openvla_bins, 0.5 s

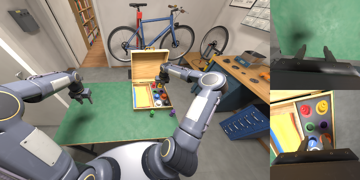R 227 -32 833, 1 59 81, 100 2 -2, 43. L -336 85 627, -1 67 74, 100 -4 4, 58. Base. Head -12 48. Camera 1597, 0 -67 -74

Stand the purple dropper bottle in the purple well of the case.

159 184 78 118 128 128 99 128 128 128 128 128 128 134 128 128 128 128 128
